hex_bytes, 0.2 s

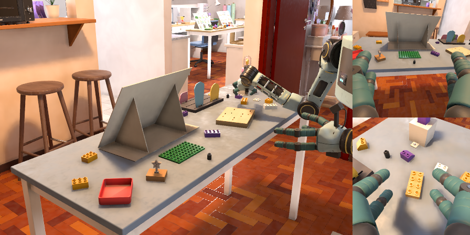R 353 473 1786, 7 56 83, 100 -2 -7, 61, tips 19 -39 131, 19 38 131, -19 38 131, -19 -39 131. L 308 336 863, -66 8 74, 74 -8 67, 112, tips 19 66 131, 19 -66 131, -19 -66 131, -19 66 131. Base. Camera 1353, 0 33 94, 100 1 0

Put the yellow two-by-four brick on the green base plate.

8918558F66E077A8ED746800800800800800800800800800800800800800800800800800800000800800800800800800800800800800800800800800800
